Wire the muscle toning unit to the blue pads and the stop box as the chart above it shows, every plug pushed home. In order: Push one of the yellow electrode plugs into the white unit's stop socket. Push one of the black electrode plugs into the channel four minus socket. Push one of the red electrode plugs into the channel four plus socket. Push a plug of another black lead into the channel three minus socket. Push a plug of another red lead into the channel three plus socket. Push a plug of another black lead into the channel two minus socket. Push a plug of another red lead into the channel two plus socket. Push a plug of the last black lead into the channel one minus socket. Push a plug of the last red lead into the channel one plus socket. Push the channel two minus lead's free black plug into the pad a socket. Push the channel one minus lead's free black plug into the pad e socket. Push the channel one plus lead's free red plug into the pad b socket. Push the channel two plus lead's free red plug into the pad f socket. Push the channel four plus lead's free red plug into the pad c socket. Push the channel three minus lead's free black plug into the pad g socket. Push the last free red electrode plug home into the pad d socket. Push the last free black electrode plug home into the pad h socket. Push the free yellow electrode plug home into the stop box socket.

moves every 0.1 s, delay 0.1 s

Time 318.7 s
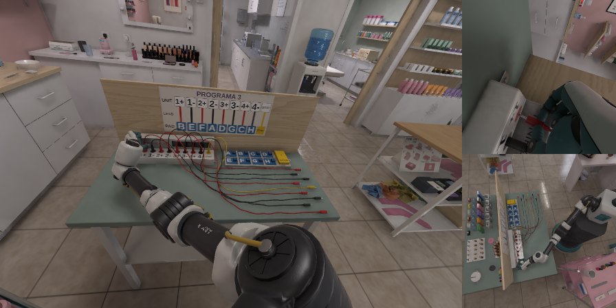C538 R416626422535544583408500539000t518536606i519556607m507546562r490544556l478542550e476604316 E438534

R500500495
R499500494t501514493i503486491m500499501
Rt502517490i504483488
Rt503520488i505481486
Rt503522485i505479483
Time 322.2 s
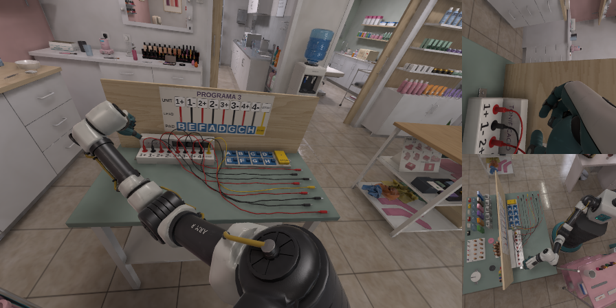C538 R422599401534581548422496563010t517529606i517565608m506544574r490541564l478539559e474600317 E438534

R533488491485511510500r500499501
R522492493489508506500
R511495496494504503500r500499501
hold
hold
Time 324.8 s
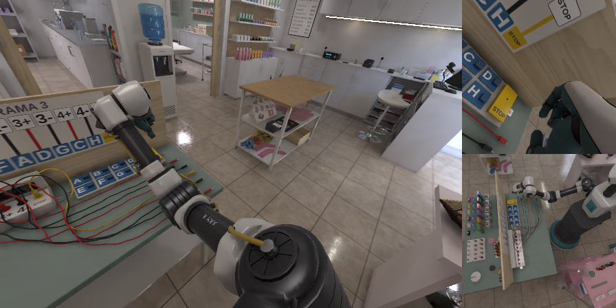C538 R434595396527593526431500573010t517529606i517565608m506544574r490540566l479539560e481600324 E438534

B499496478
B499498489
hold
hold
hold
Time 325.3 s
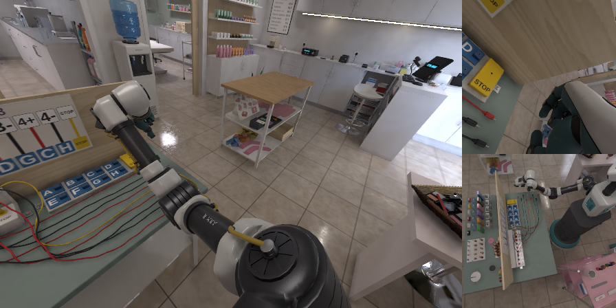C538 R434595396527593526431500573010t517529606i517565608m506544574r490540566l479539560e479600323 E438534

hold
hold
hold
hold
hold
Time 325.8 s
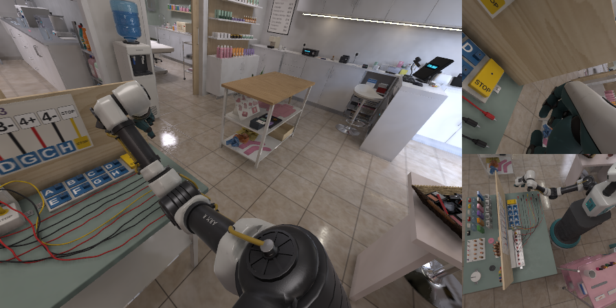C538 R434595396528593526431500573010t517529606i517565608m506544574r490540566l479539560e480600323 E438534

E511500
E535500
E568501
E601501
E625501
E637501
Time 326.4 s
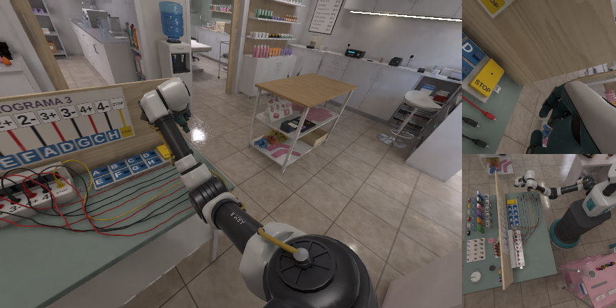C540 R487595408534593516456500590010t517529606i517565608m506544574r490540566l479539560e509599325 E455534

E633501
E616501
E587501
E552501
hold
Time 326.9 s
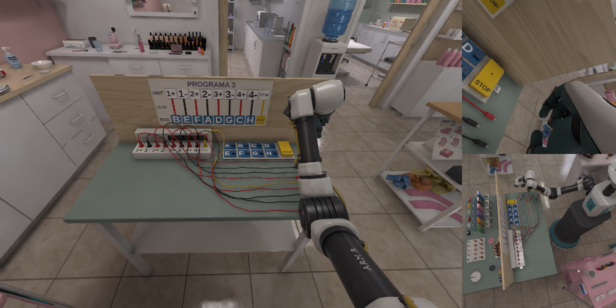C542 R594594381537593493518500598010t517529606i517565608m506544574r490540566l479539560e563598301 E491534

hold
hold
hold
hold
hold
R501507498
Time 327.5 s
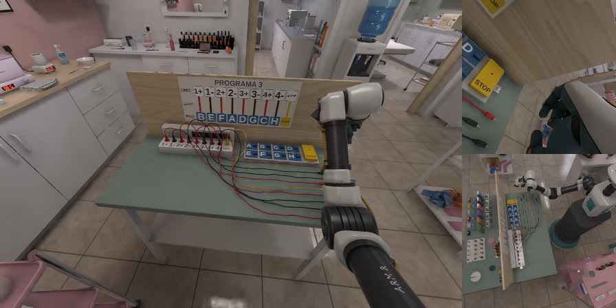C542 R602594376537593491523500597010t517529606i517565608m506544574r490540566l479539560e567598298 E494535

R502518498
R505532498
R506542497
R508550497
R506552497
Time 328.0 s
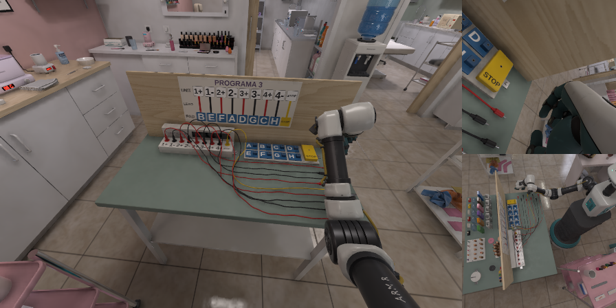C542 R605611375537593491523500597010t517529606i517565608m506544574r490540566l479539560e570607290 E494535

R500549499
R492543500
R487530501
R486517502
R491505501
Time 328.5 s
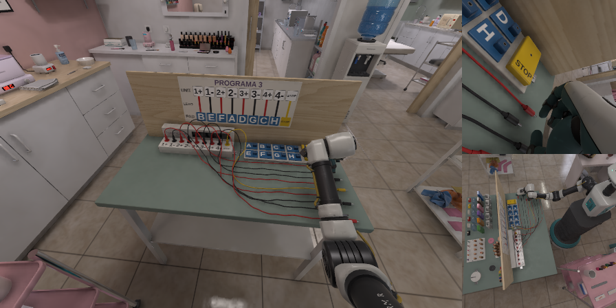C542 R602631376537593491523500597010t517529606i517565608m506544574r490540566l479539560e567614284 E494535

hold
hold
hold
R497504500500497500500
R495511501501493500500
R494517501501491500500
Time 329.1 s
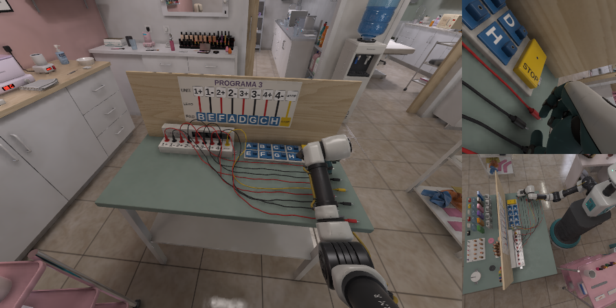C542 R601634377537593493519500598010t517529606i517565608m506544574r490540566l479539560e566615283 E494535

R495517501500492500500
R496514501500494501500
R497511500
R498509499
R499507499
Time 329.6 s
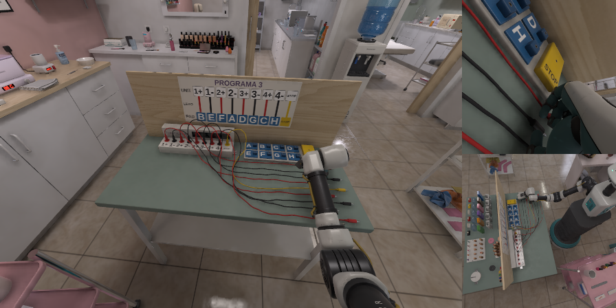C542 R599642378537593497510500599010t517529606i517565608m506544574r490540566l479539560e566617280 E494535

R499504499
hold
Ri500500501
hold
hold
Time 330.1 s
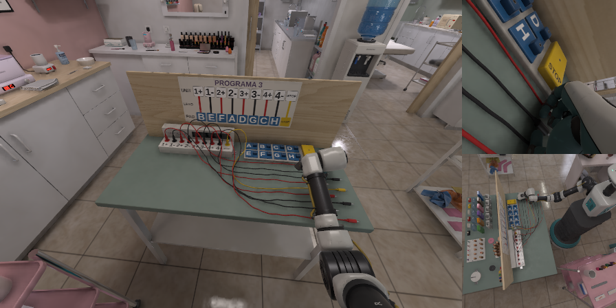C542 R599642378537593497510499599009t517529606i518564607m506544574r490540566l479539560e566618280 E494535

Rt500505500i500496501
hold
Ri500495500
Ri501495500
Ri501495500
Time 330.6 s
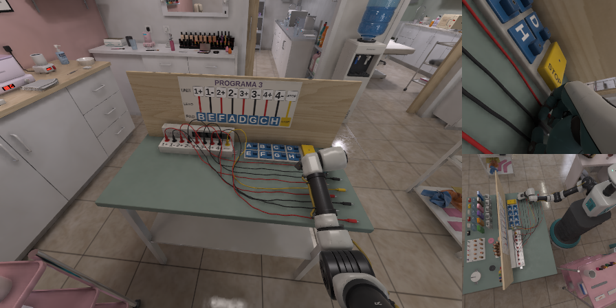C542 R599642378537593497510499599002t517534606i518560607m506544574r490540566l479539560e566618280 E494535

Rt500497500i500496500
Rt501503498i501495498
Rt502517491i503485491m500500497r500501498l500500498
Rt504527483i505478483r500500497
Rt505529479i506475479m500500497r500500497l501500497
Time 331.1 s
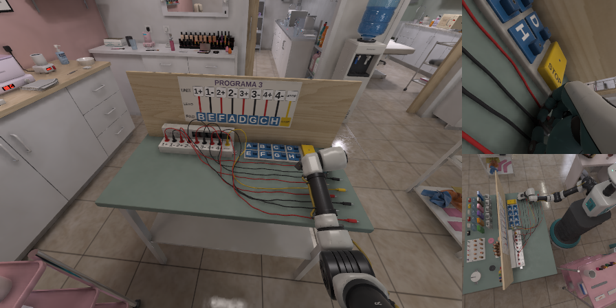C542 R599642378537593497510499599000t517536605i519557607m507544572r490540564l479539558e566618280 E494535

R499495498m500500497r500500497
R499484498500500500500t505526481m500500497r500500497l501500497
R499474502504503505500t504525483i506475481m500500497r500500497
R498468507509508512500t503521486i505477484m500500497r500500497l500500498
R497468510513511518500t503517489i504480488m500500497r500501497l500500498
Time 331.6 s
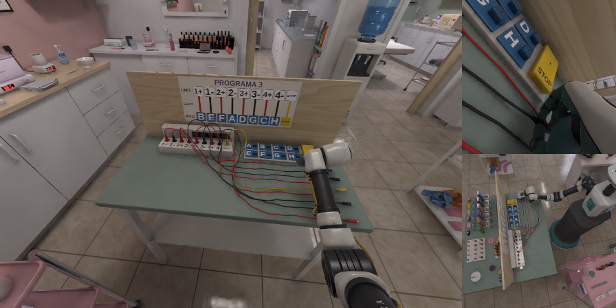C542 R599635379530596501515495599000t517538605i519557608m507544567r490540560l479539555e568616281 E494535

R496470512514513521500t502513492i503484490m500500497l500500498
R493474513515514522500t502512493i503486491m500500497r500501497l500501498
R490475514515514522500m500500497l500501498
R482478515515514521500
R471482518515513521500i503486492m500501499r499502499l500501499
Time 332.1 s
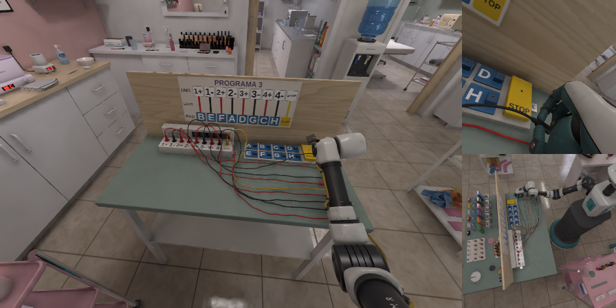C542 R593623387496597523543481588000t517537605i518557608m507544563r490541556l479540551e572613282 E494535

R459487521515513521500
R449491523515513520500
R443494523514513519500
R441495523513512519500
R441494524514512519500
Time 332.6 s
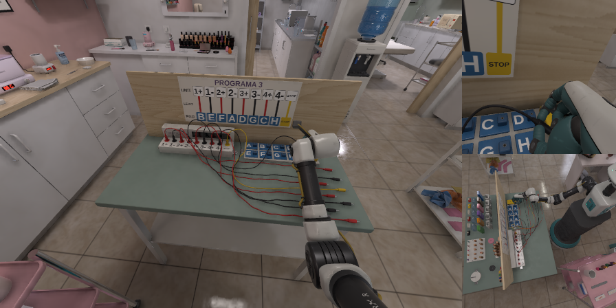C542 R568618400472582550568480571000t517537605i518557608m507545562r490543556l478541551e554616285 E494535

R442495524514512519500
R442496523514512519500
R442496524514513520500
R449501524512512518500
R462511523510509515500
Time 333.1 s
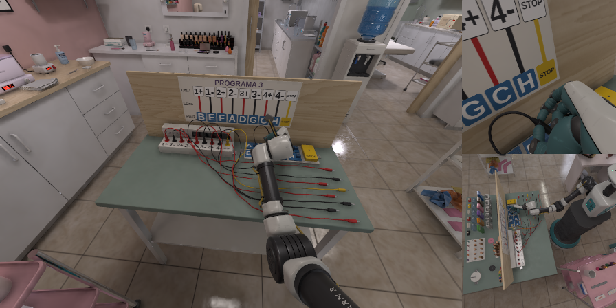C542 R539616414463557573586491551000t517537605i518557608m507545562r490543556l478541551e532613289 E494535

R474518522509508512500t503515491i503484490l500501500
R483520519508506510500t503518489i504482488
R488517515506504508500t504521486i505479485
R494511508503502505500t505523484i505477482
R498504502t505522485i505479484
